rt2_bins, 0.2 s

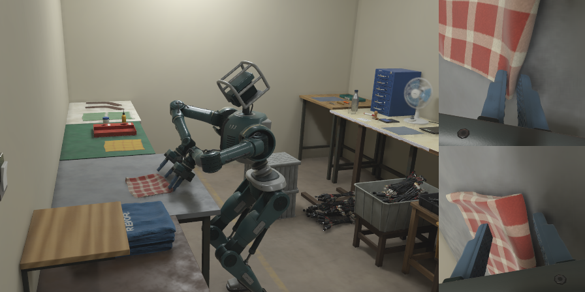R 453 -109 835, 70 6 -71, -71 -5 -70, 48. L 441 79 820, 60 4 -80, -79 -5 -61, 13. Base. Camera 833 2000 1639, -30 -91 -29, -95 31 2

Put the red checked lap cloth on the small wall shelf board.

0 128 128 128 128 128 128 145 126 129 127 129 119 128 241 128 128 128
